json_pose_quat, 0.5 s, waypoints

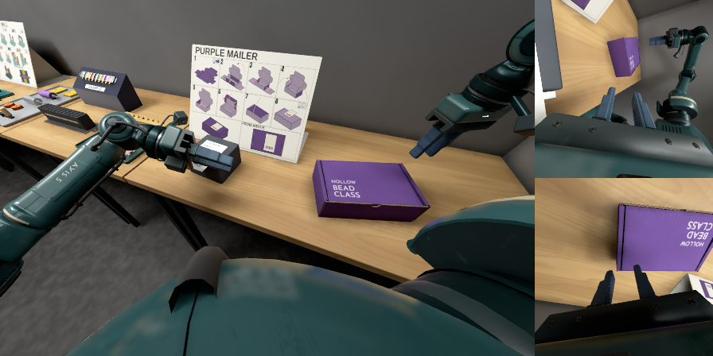R 309 -453 143, 12 7 -99, 4 100 8, 34. L 410 -17 127, -35 -87 -34, -50 -13 86, 30. Base. Head -16 48. Camera 105 -22 399, 65 -19 -74, -28 -96 0
{"right": {"position": [0.309, -0.453, 0.143], "rotation": [0.059, 0.024, 0.997, 0.038], "gripper": 0.034}, "left": {"position": [0.410, -0.017, 0.127], "rotation": [0.576, 0.752, -0.320, 0.013], "gripper": 0.030}, "base": [0.000, 0.000, 0.000], "head": [-0.286, 0.831]}

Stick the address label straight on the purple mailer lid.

{"right": {"position": [0.328, -0.476, 0.148], "rotation": [-0.002, 0.175, 0.985, -0.005]}, "left": {"position": [0.444, 0.067, 0.119], "rotation": [0.639, 0.761, -0.090, -0.067]}}
